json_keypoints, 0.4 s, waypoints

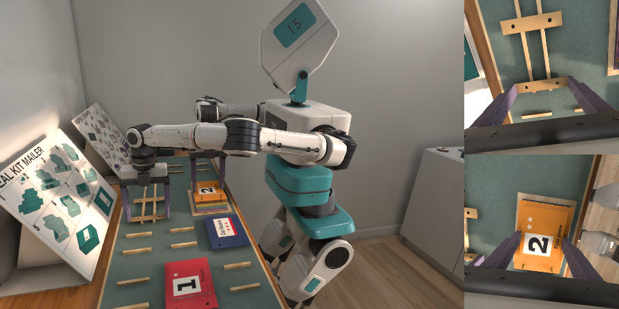R 388 30 65, 0 0 -100, -100 -3 0, 84. L 588 126 29, 0 0 -100, -100 -2 0, 105. Base. Camera 503 885 505, -21 -91 -35, -98 21 3
{"right": {"points": [388.4, 30.0, 185.3, 440.5, 31.9, 65.3, 336.3, 28.9, 65.3]}, "left": {"points": [588.3, 125.9, 148.7, 526.2, 124.3, 28.6, 650.7, 127.3, 28.8]}, "base": [0.0, 0.0, 0.000]}

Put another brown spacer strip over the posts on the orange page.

{"right": {"points": [388.5, 30.7, 177.2, 445.5, 32.2, 57.2, 331.4, 28.8, 57.3]}, "left": {"points": [588.2, 125.9, 148.6, 529.2, 124.4, 28.4, 647.8, 127.3, 28.7]}}
